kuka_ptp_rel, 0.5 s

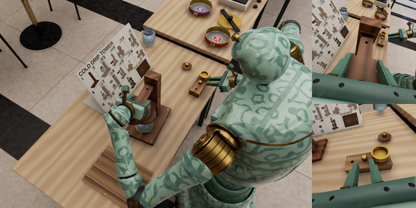R joints 58 72 -122 134 -28 -73 -47, 350 -259 82, 84 21 -50, 24 -97 0, 25. L joints 30 43 -9 123 -119 94 -59, 447 169 285, 24 -79 -57, -96 -29 0, 63. Torso joints 294. Base. Camera 16 566 1144, 36 -41 -84, -75 -66 0

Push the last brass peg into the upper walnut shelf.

R: PTP_REL {A1 0.03, A2 -0.02, A3 -0.03, A4 0.02, A5 0.04, A6 -0.05, A7 -0.01}
L: PTP_REL {A1 2.49, A2 -1.52, A3 -2.70, A4 0.12, A5 -1.91, A6 -0.17, A7 2.31}
L: GRIP(49.2)
